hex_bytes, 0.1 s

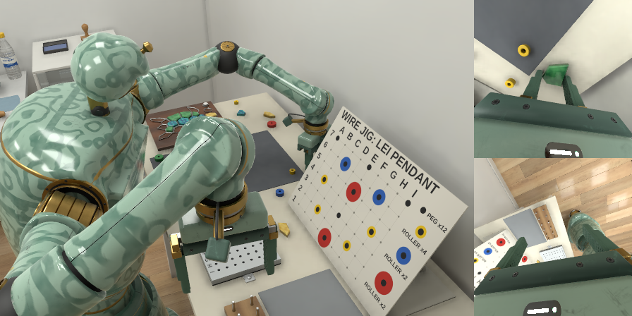R -40 499 445, 0 100 1, -97 1 -23, 110. L 186 797 1118, 0 100 0, 65 0 76, 41. Base. Camera 812, -3 56 83, 100 5 0

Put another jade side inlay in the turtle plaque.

8008008008008008000007FF7FB7F9800800800B52800800800
